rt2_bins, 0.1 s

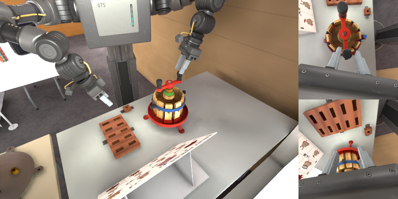R 458 -111 224, -11 40 -91, -97 -26 0, 50. L 415 242 293, 0 -37 -93, -100 0 0, 35. Base. Camera 1011 -44 669, -74 16 -65, 24 97 -3

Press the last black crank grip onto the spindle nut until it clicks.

0 128 128 128 128 128 128 139 128 130 129 145 127 128 173 128 128 128
